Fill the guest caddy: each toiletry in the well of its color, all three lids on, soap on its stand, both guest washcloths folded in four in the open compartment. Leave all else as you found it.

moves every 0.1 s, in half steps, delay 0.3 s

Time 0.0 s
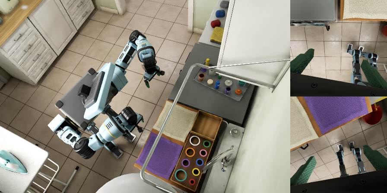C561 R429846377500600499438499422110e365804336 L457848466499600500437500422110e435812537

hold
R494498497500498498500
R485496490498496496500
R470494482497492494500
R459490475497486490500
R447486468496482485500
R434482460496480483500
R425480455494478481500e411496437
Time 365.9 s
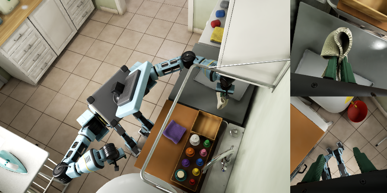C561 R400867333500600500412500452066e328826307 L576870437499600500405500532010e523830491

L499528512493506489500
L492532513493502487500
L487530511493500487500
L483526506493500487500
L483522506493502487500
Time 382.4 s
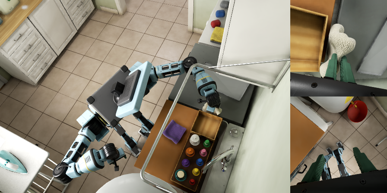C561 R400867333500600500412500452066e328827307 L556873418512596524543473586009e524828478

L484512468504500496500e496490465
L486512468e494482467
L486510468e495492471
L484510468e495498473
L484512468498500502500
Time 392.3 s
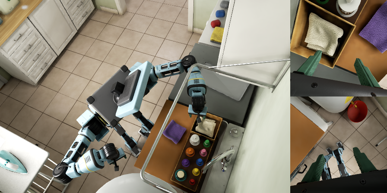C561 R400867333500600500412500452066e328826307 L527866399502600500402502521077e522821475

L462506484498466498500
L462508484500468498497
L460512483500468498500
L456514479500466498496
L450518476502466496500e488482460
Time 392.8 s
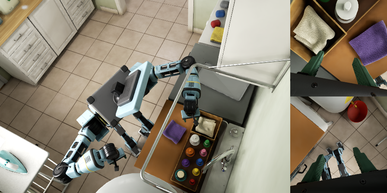C561 R400867333500600500412500452066e328826307 L517867395504600501400504492068e521818471

L447522474505466494496
L447524472503466494500
L449528472502468496496
L449530472502468496500
L449528472503466494497
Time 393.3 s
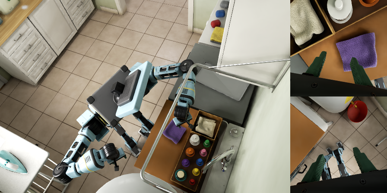C561 R400867333500600500412500452066e328826307 L505871389507600504408508461056e519814461

L451526472503468494500e476494443
L455524475502470496500e476494449
L462522480502474498500e479498457
L468518482502480498496
L477512487502486498500
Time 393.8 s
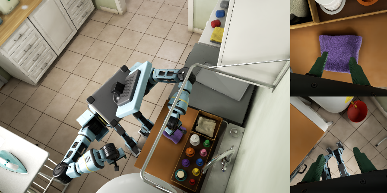C561 R400867333500600500412500452066e328826307 L490880381510599510427515433050e514813445

L485508492500490498500
L493504495
hold
hold
L500512502
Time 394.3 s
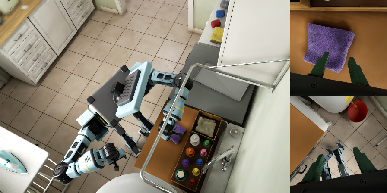C561 R400867333500600500412500452066e328826307 L482884377510598514441518421046e509813436

L500526502
L500536500
L500540498
L500538500
L500534500
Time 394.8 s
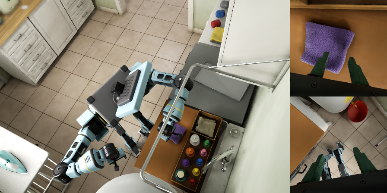C561 R400867333501600500412500452066e328826307 L481886377510598514441518421046e510815436

L500530500
L500524500
L500514500
L500506500502500500496e496498496
L502504502e496494498
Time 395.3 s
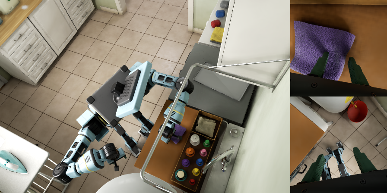C561 R400867333500600500412500452066e328826307 L482897376510598514441517421046e511820434

L502504502502500498495
L502504502502500498500
L502504502502500498496
L504504504502500498500
L502504502502500498496
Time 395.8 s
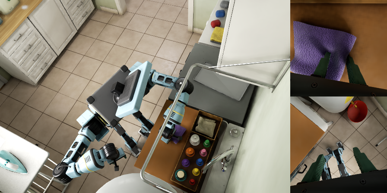C561 R400867333500600500412500452066e328826307 L482898377511598516441519421038e510820433

L504504504504500496500
L504504504504500496495
L504504504506500497500
L504504504506500497495
L504504504507500495500
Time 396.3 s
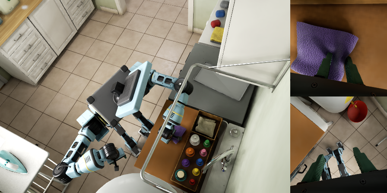C561 R399867333501600500412500452066e328826307 L482898378514597518442523422031e509820432

L504504504507500495496
L505504507507500495500
L503504506506500497500
L504504504504500498497
hold
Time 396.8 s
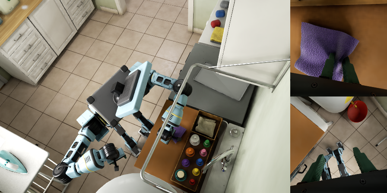C561 R399867333501600500412501452066e328826307 L483898378518595524443531424019e507819429

hold
hold
hold
L500500500500500500500
hold
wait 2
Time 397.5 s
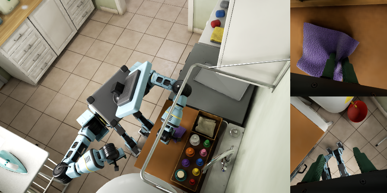C561 R399867333501600500412501452066e328826307 L483898379520594527444533424017e506819428

hold
L502504500500500500494
L502506500
hold
L500504502500500500496
hold
L502504502500500500496
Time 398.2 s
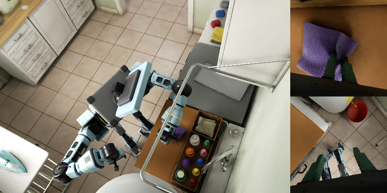C561 R399867333501600500412501452066e328826307 L483897379520594527444533424012e506819428

hold
L500506500500500502497
L500506500500500502497
L502506502500500500504
hold
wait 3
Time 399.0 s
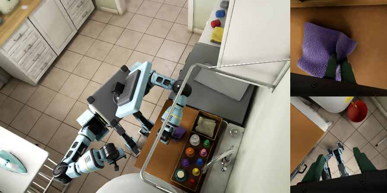C561 R399867333501600500412500452066e328826307 L483897379520594526444533424011e506819428

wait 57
L504494504500500502500
L505480507498500504500
L507470509495500506504
L509462511493500505500
L509456511491502507500
L507454509489504509500
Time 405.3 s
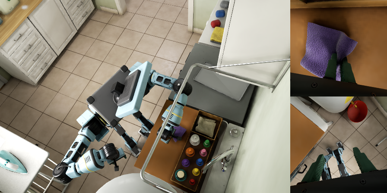C561 R400867333500600500412501452066e328826307 L484894380518595525443531424010e507818430

L509448509489506511500e515476548
L511446513487506511500
L512448515487508511500
L512452519489510511500
L512462519493516509500
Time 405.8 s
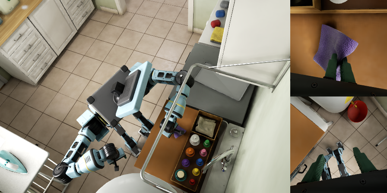C561 R400867333501600500412501452066e328826307 L486882382512598515439519423010e512813441

L512474517495524506500
L514480518498528504500
L514480522500528504504
L513480524500528504500
L515482524498528504500e506498535
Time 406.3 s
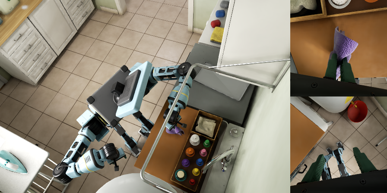C561 R400867333501600500412501452066e328826307 L490871387506600506427508433010e516811454

L516482522498530504500
L515482524498530504500
L515484524500528504500
L515486524500528504500
L515486524498530504500
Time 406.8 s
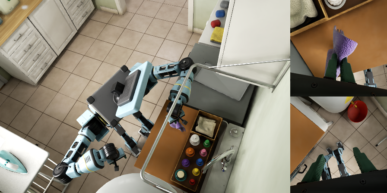C561 R400867333501600500412501452066e328826307 L494866394503600503411504455009e518811464

L517488526498530502500
L519488526500528502500
L519488524500528502500
L521492527500532502500
L521492531500534500500
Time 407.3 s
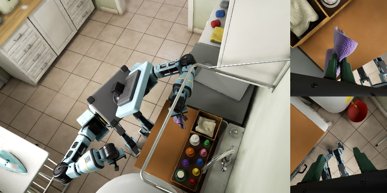C561 R400867333501600500412501452066e328826307 L498862401501600501402501480009e520814473

L523494531500534500500e500504536
L525496531500534500500e500508534
L525498531500534500500e502516534
L526500533500534500500e500516532
L526500533502534498500
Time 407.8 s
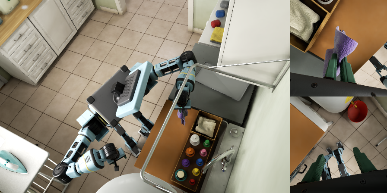C561 R400867333501600500412501452066e328826307 L504860408500600500400500510009e521817482

L527498531500534498500
L525498531500534500500
L525500531500534500500
L527502531500534500500
L527500531502534500500
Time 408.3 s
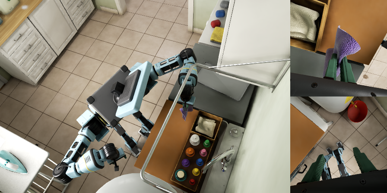C561 R400867333501600500412501452066e328826307 L511859417500600500409500541009e521821491

L527498531502534500500
L525500531500536498500
L527502529500536498500
L527500527500534500500
L528500523500534500500e493506523
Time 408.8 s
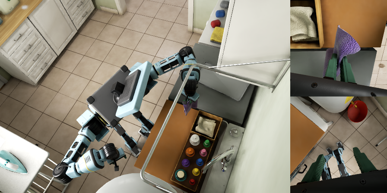C561 R400867333501600500412501452066e328826307 L518859426500600500426499567009e520826499

L530502520500534500500e494502517
L530502516500534500500
L530506516502532500500
L533506512502532498500
L533504508502530498500
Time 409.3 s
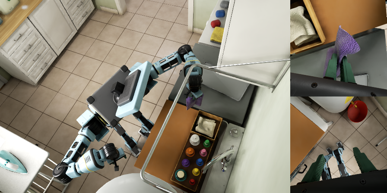C561 R400867333501600500412501452066e328826307 L526860433500600500451500587009e518828505

L534504506504530498500
L534506504504530500500
L536508498504528500500
L537508496504528498500
L537508494504530498500
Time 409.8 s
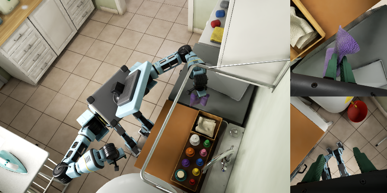C561 R400867333500600500412500452066e328826307 L535861435500600502477498597009e519830506

L539508492504530498500
L539510492504530498500
L539510492504530500500
L539508490502528500500e504490478
L539508490502528498500e504490478
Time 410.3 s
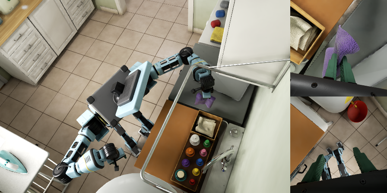C561 R400867333500600500412500452066e328826307 L545864434501600506504494600009e520831501

L537508492504530498500
L537508492504528498500
L535508492502524500500
L529506493502522500500
L521504496502516498500
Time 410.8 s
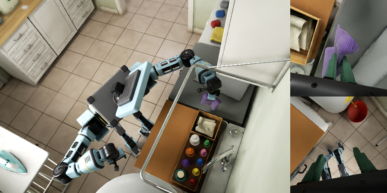C561 R400867333501600500412501452066e328826307 L556866432503600508530491595009e522830495

L512502497502510498500
L506502499500506500500
hold
L500500500500502500500
hold
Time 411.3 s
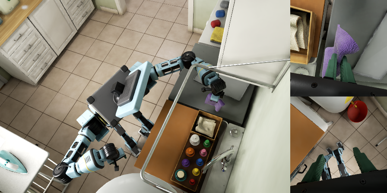C561 R400867333500600500412500452066e328826307 L562867430505599509544490589009e523830491

hold
L495504491504500498500
L490508481508500497500
L485512470513502493500
L482514464513502493500
L480516462513500493500
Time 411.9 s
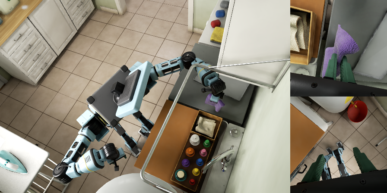C561 R400867333500600500412500452066e328826307 L562868429505599511544488589009e523830490

L482516464513500493500
L482516464513500493500
L482514466511500495500e499490460
L482512466508502497500e496484463
L484508466506500497500e494480463
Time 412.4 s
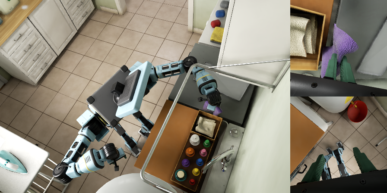C561 R400867333500600500412500452066e328826307 L557872419511597523543475586009e524830480

L484508466506500497500
L484508464504500496500
L482508466504500496500
L482508466504500496500
L484506466504500498500e490486463
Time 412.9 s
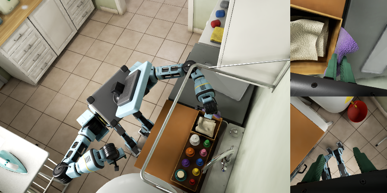C561 R400867333500600500412500452066e328826307 L552875410514595529542468585009e524826469

L484506468504500498500e488480462
L485502472e491490469
L489504477502502498500e493496475
L493502487
hold
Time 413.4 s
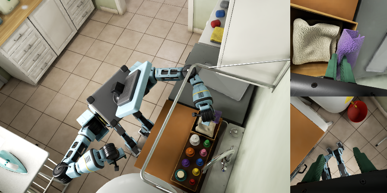C561 R400867333500600500412500452066e328826307 L548877401516593533542464583009e522824459

hold
hold
L500500500502500500500
hold
L500500498
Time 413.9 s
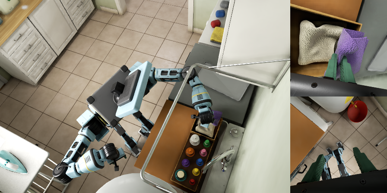C561 R400867333500600500412500452066e328826307 L546877398517593533542463583009e521824455

L497502492
L492502483500500500500
L488502479498500500500
L488502479
L490504481496500502500
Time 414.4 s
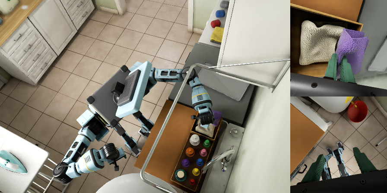C561 R400867333500600500412500452066e328826307 L546878397516593533542463583009e521824454

L490508481494500503500
L492512483494500503500
L493514487494500503500
L495514487494500503500
L495512489493500505500
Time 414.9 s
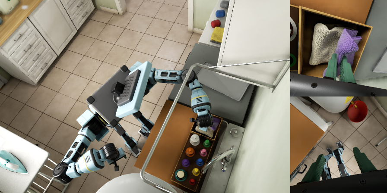C561 R400867333500600500412500452066e328826307 L543879391515594529542467584009e520825451

L495512491491500505500
L495514491492500503500
L495514491494500503500
L497510494494500503500
L498506496
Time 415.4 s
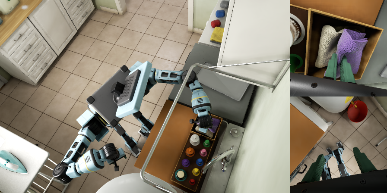C561 R400867333500600500412500452066e328826307 L542883388511597523543474586009e520827451

hold
hold
hold
L498504498496500504500
L497508494494500503510
L499506494494500503508
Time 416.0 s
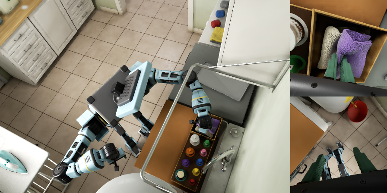C561 R400867333500600500412500452066e328826307 L541885387510597520543477587009e521829452

L498502496494500503517
L498498496494500503500
L497492494
L497484494496500502500
L495474491494500503500
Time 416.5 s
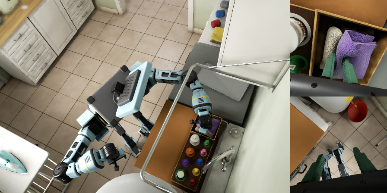C561 R400867333500600500412500452066e328826307 L541886386508598516544482588023e522830453

L497468494491500505500e499484512
L496464496491500505511e499482512
L498468500492492503500e501488512
L499474506494484503514e500488514
L503472510494480503500e502490518
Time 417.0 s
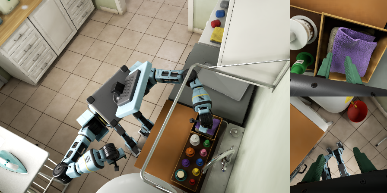C561 R400867333500600500412500452066e328826307 L540880384505599510544489589029e522828454

L502470514492478501512e503488525
L502474520492476501500
L503476523494474503505
L502482518496474504500
L501490512498474502504
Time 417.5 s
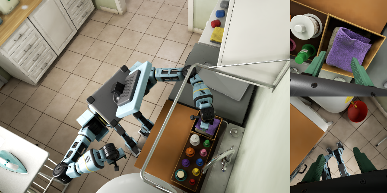C561 R400867333501600500412501452066e328826307 L540872386502600503531496595065e522825459

L501494510500472500500
L501494510500470500504
L501496512500470500500
L501496512500472500504
L501496512500472500500
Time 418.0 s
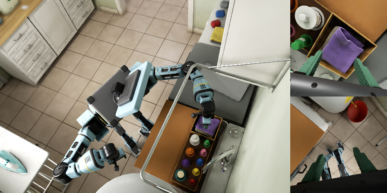C561 R400867333500600500412500452066e328826307 L540868391500600500506500600074e522823465

L501496512500470500504e499490512
L500496514500470500500
L500496514500472500504
L500496514500472500500
L500496514500470500504
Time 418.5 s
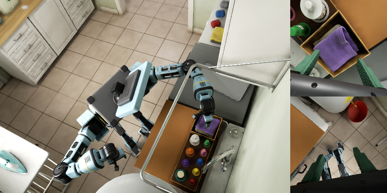C561 R400867333500600500412500452066e328826307 L540867394500600500481500598086e523822468

L498496514500470500500
L498498514500472502504
L500498514500472502500
L500498514500470500504
L500496514500470500500e496488514
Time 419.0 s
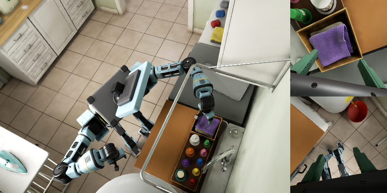C561 R400867333500600500412500452066e328826307 L540866397500600500454500589094e523822472

L500496514500472500504e496488514
L500496514500472500500e498496514
L500498514500472500503
L501498512502476500500
L499498510500480500500
